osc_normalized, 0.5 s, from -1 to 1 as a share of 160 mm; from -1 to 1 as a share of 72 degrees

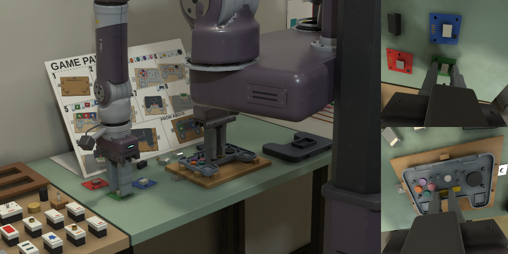R 277 -82 48, 0 0 -100, -22 -98 0, 17. L 366 154 22, 0 0 -100, -99 15 0, 28. Base. Camera -493 962 546, 60 -74 -32, -78 -62 -4

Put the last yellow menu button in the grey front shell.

[-0.001, 0.002, -0.026, 0.000, 0.000, 0.000, 0.78, -0.001, 0.002, -0.010, 0.000, 0.000, 0.000, 0.40, 0.000, 0.000, 0.000]
